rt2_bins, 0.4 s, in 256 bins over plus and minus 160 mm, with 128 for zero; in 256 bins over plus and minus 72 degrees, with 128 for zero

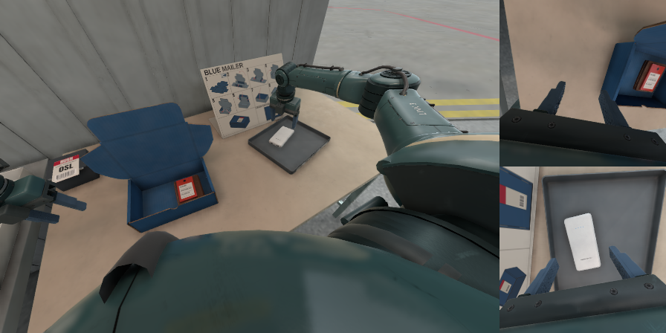R 576 -456 104, 8 -18 -98, -89 -45 1, 90. L 476 289 138, 7 -21 -98, -7 -98 20, 60. Base. Head -28 50. Camera 97 -36 535, 57 -30 -77, -47 -88 0

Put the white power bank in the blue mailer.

0 129 126 120 128 128 128 46 128 128 128 128 128 128 115 128 128 128 128 128
